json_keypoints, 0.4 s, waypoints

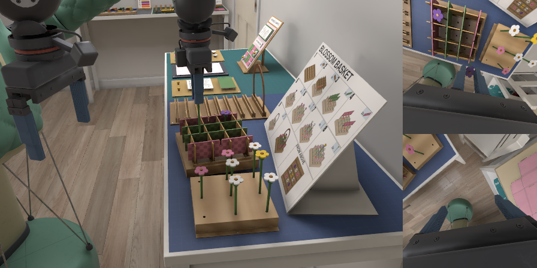R 645 -362 267, 0 0 -100, 0 -100 0, 110. L 774 -46 208, 0 0 -100, 44 -90 0, 20. Camera 985 -756 516, -24 84 -48, 96 26 -3
{"right": {"points": [644.8, -362.2, 386.8, 644.6, -296.8, 267.0, 644.7, -426.8, 266.6]}, "left": {"points": [774.0, -46.0, 327.6, 783.0, -64.2, 207.6, 765.4, -28.7, 207.5]}}

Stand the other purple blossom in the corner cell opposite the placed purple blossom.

{"right": {"points": [646.0, -362.6, 385.9, 645.7, -297.3, 266.1, 645.9, -427.3, 265.7]}, "left": {"points": [768.3, -22.7, 285.7, 776.6, -40.1, 165.8, 759.3, -5.9, 165.7]}}
